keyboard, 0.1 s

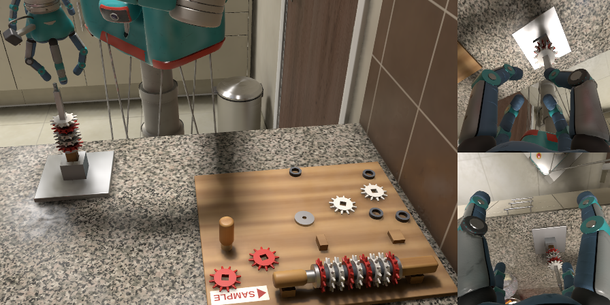R -431 390 1063, 0 100 0, 71 0 -70, 126, tips 0 -73 123, 72 0 123, 0 72 123, -72 0 123. L -328 413 834, 3 100 1, -93 3 -37, 42, tips 0 27 124, 27 0 123, 0 -28 123, -28 0 123. Base. Camera 1568, 0 59 81, 100 0 0

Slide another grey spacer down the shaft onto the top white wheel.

L> d21 f7 s9 q1 x6 thumb 0 -1 -1 index 0 0 -1 middle 0 -1 -1 ring 0 0 -1
